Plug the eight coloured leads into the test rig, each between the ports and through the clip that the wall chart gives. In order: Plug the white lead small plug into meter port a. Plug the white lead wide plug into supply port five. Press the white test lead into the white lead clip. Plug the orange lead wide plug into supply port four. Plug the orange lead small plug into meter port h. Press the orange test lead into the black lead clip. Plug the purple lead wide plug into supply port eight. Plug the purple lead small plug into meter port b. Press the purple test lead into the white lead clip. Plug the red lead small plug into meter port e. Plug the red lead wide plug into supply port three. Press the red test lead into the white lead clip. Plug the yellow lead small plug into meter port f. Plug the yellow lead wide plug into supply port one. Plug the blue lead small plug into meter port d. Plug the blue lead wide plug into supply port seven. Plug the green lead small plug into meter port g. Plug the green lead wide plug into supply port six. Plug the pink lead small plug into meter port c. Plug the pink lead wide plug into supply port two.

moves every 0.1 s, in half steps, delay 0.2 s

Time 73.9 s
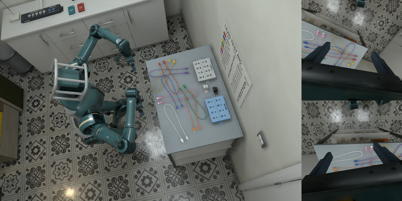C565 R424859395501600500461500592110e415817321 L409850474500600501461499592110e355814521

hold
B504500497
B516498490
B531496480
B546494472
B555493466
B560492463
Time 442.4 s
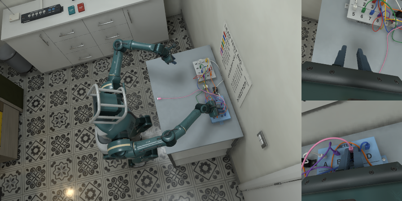C565 R564912402575565515520500402014e470866341 L482884491541591509520500402029e389843508

R494494499 L458526435502508539500
R484486497 L450530425501510547500
R473470493 L446530422500512551500
R465456489 L447528420500512551500e561474459
R458440484500500502500 L447528420498510551500
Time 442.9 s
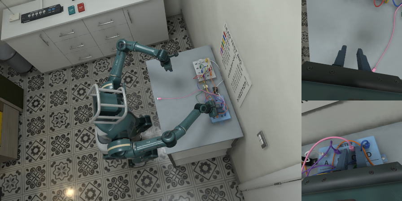C565 R563911402575564515520500402020e470864339 L474889478514599509513507401029e398838503

R452432474499500504505 L447526420496510552500
R450434455499500506500 L447526420496510552500
R450444433498500510500e486446416 L449524420494510550500
R451460409497500514500e479454400 L452528425495510546500
R450476392497500516500e475468391 L456536434494508540500
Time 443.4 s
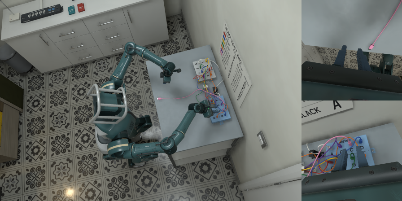C565 R552896396574566515520500402025e470851325 L460896457469595508499508400029e414835493

R450486382496500518500e469482388 L464546444496506532500
R451488378496500518500e463488391 L471552453495504524500
R452488380496500520500 L479552463497502516500
R453488378496500520500 L483548472498500510500
R451488378496498520500 L489538482499500506500
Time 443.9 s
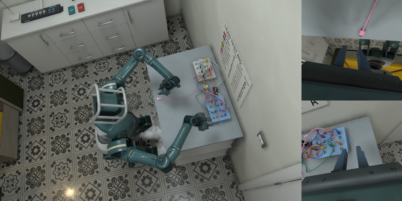C565 R539889368565575513520500402025e463843297 L449906441440580507491502400029e427841483

R451488378496498518500 L494524491499500504500
R453488378496500518500 L499512496
R454490381496500518500
R458490392497500516500e442512442 L500500500
R463490409497500514500
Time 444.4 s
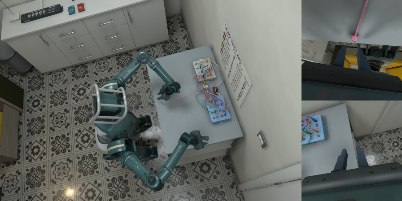C565 R526886337552584511520500402025e449846273 L447914436436576507491501400029e431846481

R474492436496500511500
R484496458
R494498478499500504500
R498500491
hold
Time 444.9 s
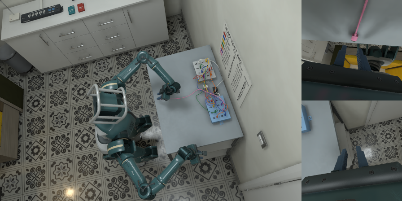C565 R518884317543590509520500402025e438849263 L447914436436576506491501400029e431846481

hold
L502512498498498500500
L506524499498496500500
L506536499500494500500
L507538497500496500500
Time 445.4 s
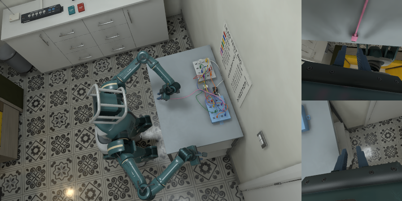C565 R518884315542590509520500402025e438849262 L447915436436577506491500400029e431846481

L504532499
L502520498
hold
hold
hold
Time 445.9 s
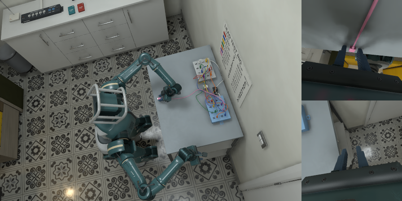C565 R518884315542590509520500402025e438849263 L448923436436576504494500400029e433851481

L500504500498498500471
hold
hold
L499504494498500500500
hold
L498504498
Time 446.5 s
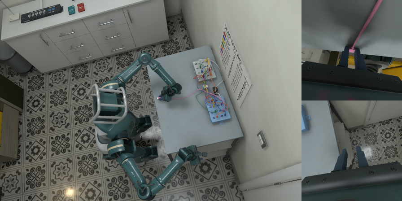C565 R518884316543590509520500402025e438849263 L448923436436576504495500400015e433851481

hold
hold
L498496498498500498500e498488498
L500484500499500494500e494480501
L505464505502500488500
L512444511504498482500
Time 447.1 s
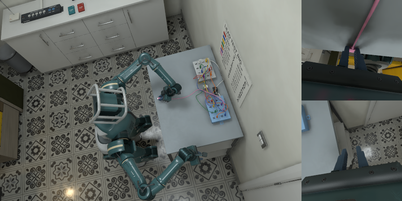C565 R518884315542590509520500402025e438849263 L448922436436577503494500400015e433850480

L522422521505496473500
L533408531505496464500
L542400543507496456500
L551400553507496454500
L558406567507494453500e433456528
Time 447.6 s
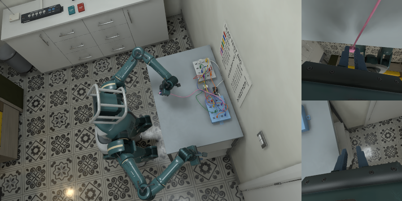C565 R518884315543590509520500402025e438849263 L454904441456590505497504400015e425839485

L564416578506494450500
L568434587506494450500
L575452596506494450500
L582474600503494452500
L588490599504494450500
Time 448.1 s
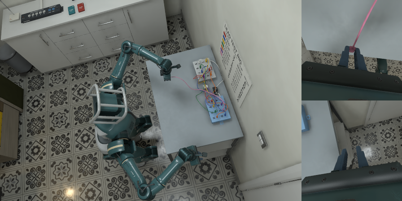C565 R518884315543590509520500402025e438849263 L470883460498600509506509401015e408830493

L598506591504494450500e478526526
L608514581502496449500e492528519
L619520567502496449500e510530510
L626524556502494449500e522534504
L630526542500496451500e538534495
